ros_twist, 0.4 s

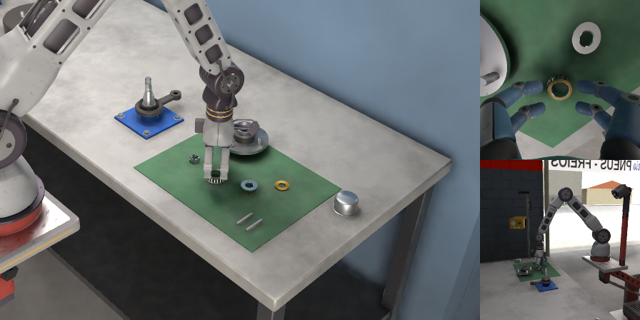R 723 -143 28, -1 0 -100, -73 -68 1, 46, tips 19 -31 131, 18 31 130, -18 31 130, -18 -30 130. Base. Camera -210 -1051 1049, 59 53 -61, 70 -72 5

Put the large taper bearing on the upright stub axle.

twist: {linear: {x: 0.001, y: 0.000, z: -0.068}, angular: {x: 0.00, y: 0.00, z: 0.00}}
gripper: {position: 0.038}
thumb: {thumb_x: 0.000, thumb_y: 0.008, thumb_z: 0.000}
index: {index_x: 0.000, index_y: -0.012, index_z: -0.001}
middle: {middle_x: 0.000, middle_y: -0.013, middle_z: 0.000}
ring: {ring_x: 0.000, ring_y: 0.013, ring_z: 0.000}
cmd_vel: {linear: {x: 0.000, y: 0.000}, angular: {z: 0.000}}
